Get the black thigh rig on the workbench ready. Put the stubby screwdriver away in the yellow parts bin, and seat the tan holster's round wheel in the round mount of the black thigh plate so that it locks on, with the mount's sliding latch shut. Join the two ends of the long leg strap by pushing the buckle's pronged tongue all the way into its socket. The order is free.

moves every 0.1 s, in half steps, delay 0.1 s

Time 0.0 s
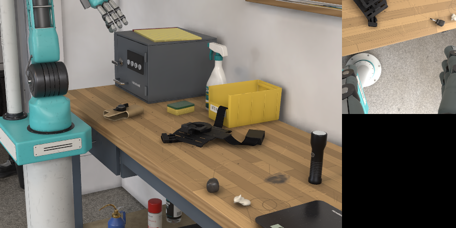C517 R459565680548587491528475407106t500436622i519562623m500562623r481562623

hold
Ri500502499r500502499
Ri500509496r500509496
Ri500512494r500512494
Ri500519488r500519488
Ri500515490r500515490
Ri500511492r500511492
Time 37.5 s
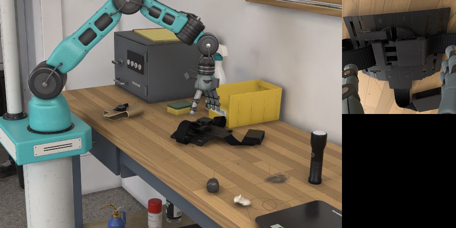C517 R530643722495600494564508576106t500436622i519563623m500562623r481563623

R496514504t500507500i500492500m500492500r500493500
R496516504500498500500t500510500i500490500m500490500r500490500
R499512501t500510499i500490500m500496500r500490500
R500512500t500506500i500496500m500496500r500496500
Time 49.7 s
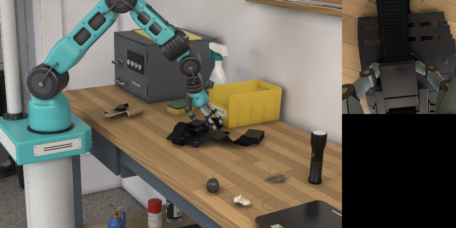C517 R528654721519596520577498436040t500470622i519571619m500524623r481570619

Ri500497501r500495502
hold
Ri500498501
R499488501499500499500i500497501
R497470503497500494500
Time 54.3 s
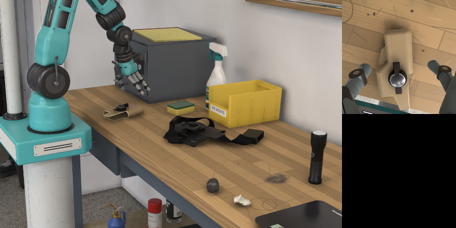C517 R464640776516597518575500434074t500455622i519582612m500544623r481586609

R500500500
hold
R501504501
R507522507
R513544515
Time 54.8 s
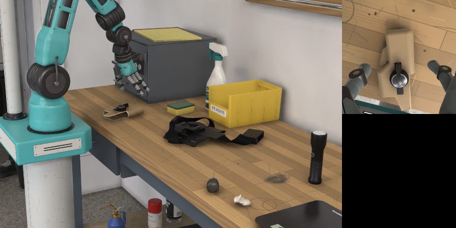C517 R465642776516597518575500433074t500455622i519582612m500544623r481586609

R520564522
R522574521500498500500
R516572515
R507558507
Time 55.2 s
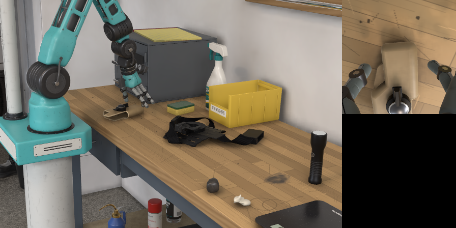C517 R468657780516597518575500434074t500455622i519582612m500544623r481586609

R501542501
R500530500
R500516500
hold
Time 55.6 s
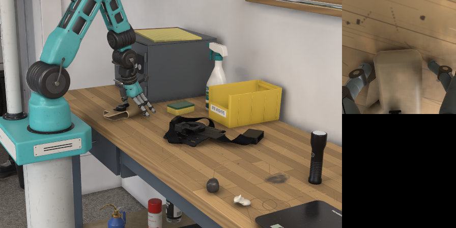C517 R469663781517597517575499434074t500455622i519582612m500544623r481586609

hold
R500496500t500501500m500497501
R500488500t500504500m500494501
R500488500m500495500
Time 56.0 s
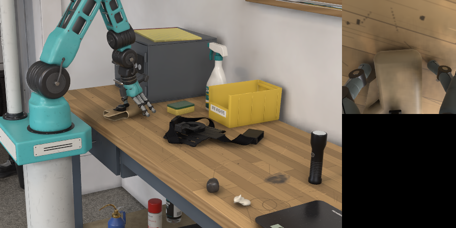C517 R469662781516597517575499434071t500456622i519582612m500542623r481586609

Rt500504500m500495500
Rm500495500
Rt500502500m500495500
Rt500502500m500495500
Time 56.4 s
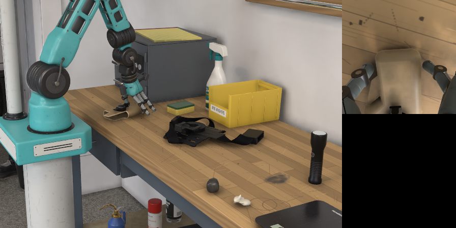C517 R469661781516597518575500434062t500459622i519582612m500536623r481586609

Rt500503500m500495500
Rm500495500
Rt500503500m500495500
Rm500495500
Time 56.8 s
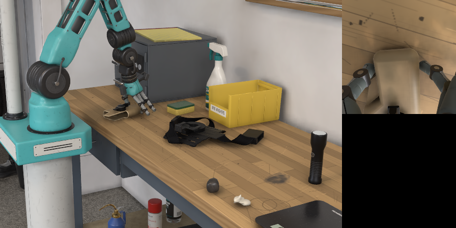C517 R469661781516597518575500434055t500461622i519582612m500531623r481586609

R499496499t500503500m500499500
R497476497496500504500t500501500m500495499
R494454494492500509500t500505500i500502498m500490498r500496503
R493436493487500510500t500507499i500498501m500487497r500495504
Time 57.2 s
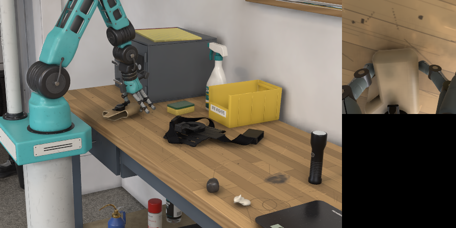C517 R468656780513598515575500434053t500462622i519582612m500529623r481585609

R493428490487498510500i500496503r500495504
R496424493489496509500t500510499i500496503m500487498r500495504
R499422496489494509500r500495504
R500422500490490507500i500499500r500494504
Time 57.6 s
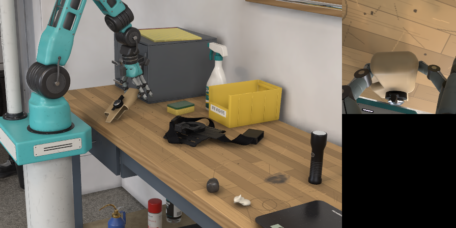C517 R467640778506600507577500436051t500462622i519575617m500528623r481579614

R501420501493486504500r500494504
R503418503494484503500r500494504
R506422506496484501500i500502499r500494503
R506434506497486500500r500494503
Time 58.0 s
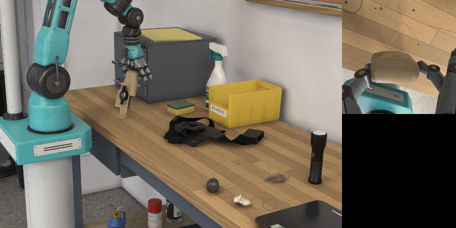C517 R468623779503600503583499444051t500463622i519572620m500528623r481572619

R504452504499490501500
R501474501499494501500m500487497r500495502
hold
hold
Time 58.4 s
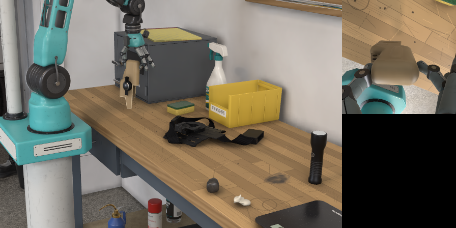C517 R468617780502600502586499449051t500463622i519574618m500528623r481566621

hold
hold
R507498498500488500500
R514498494500472500500
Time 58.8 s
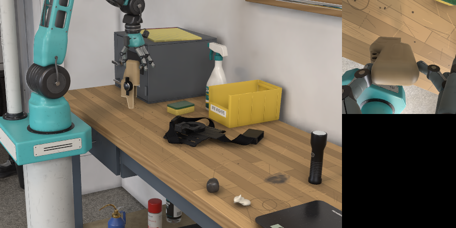C517 R468617780502600503587499451051t500463622i519574618m500528623r481565622

R522496491497456500500
R528494488496448499500
R532492487496442499500
R531492485497440500500
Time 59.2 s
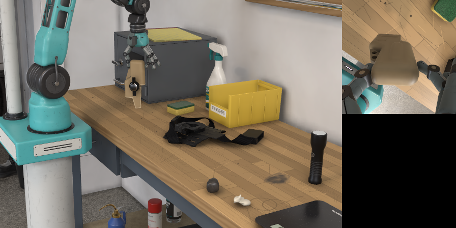C517 R474616777502600501599498485051t500463622i519574618m500528623r481565622

R532494487497438500500
R531494488497438500500
R531494488496438499500
R531492485497438497500
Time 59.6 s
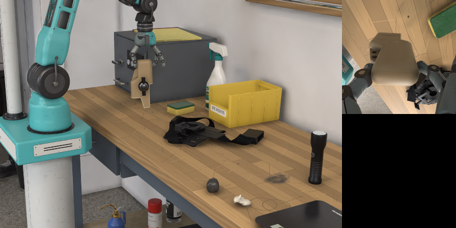C517 R481615774501600499595499530051t500463622i519574618m500528623r481565622

R531494485496438499500
R534494485496440499500
R536492479490448493500
R540490472483458486500
